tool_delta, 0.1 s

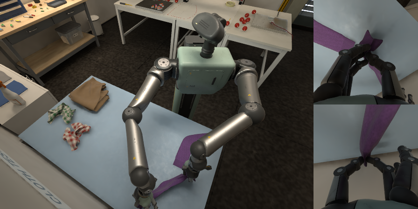R -78 917 53, -16 95 -26, 82 -2 -57, 1, tips 0 -12 144, 23 81 143, 0 7 145, -23 81 143. L 185 916 195, -1 100 0, -4 0 -100, 0, tips 0 7 145, 23 2 144, 0 -10 148, -23 1 145. Base. Camera 1824, 0 80 60, 100 0 0

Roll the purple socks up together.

R506481469501501503499t500506498i500498501m500492496r500498501 L497483472500500503501t500490495i500501500m500509496r500501499 B500500500
